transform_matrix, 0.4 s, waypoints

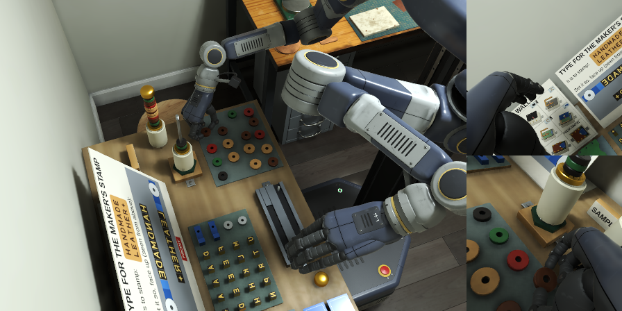R 457 -243 843, -13 25 -96, 88 47 0, 14, tips 18 26 106, 17 67 108, 6 44 64, -9 40 58, -21 40 52. L 421 319 1261, 25 -4 -97, -95 16 -26, 96, tips 15 12 123, 21 -106 124, 4 -106 125, -13 -107 122, -28 -104 102. Base. Camera 669 549 2022, -19 -50 -85, -94 35 0
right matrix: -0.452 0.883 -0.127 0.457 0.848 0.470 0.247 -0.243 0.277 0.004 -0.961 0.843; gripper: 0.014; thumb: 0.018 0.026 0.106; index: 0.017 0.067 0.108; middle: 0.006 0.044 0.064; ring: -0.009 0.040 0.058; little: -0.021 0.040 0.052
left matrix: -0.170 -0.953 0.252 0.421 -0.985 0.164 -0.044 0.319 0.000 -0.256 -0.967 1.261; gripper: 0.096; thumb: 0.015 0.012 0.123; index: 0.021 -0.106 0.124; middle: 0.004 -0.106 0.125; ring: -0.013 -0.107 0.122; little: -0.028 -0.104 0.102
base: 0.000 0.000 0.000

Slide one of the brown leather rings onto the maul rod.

right matrix: -0.212 0.976 -0.059 0.477 0.937 0.220 0.272 -0.225 0.278 0.002 -0.961 0.928; gripper: 0.000; thumb: 0.018 0.028 0.105; index: 0.018 0.061 0.106; middle: 0.006 0.045 0.064; ring: -0.010 0.043 0.056; little: -0.021 0.041 0.051
left matrix: -0.170 -0.953 0.252 0.420 -0.985 0.164 -0.044 0.319 0.000 -0.256 -0.967 1.261
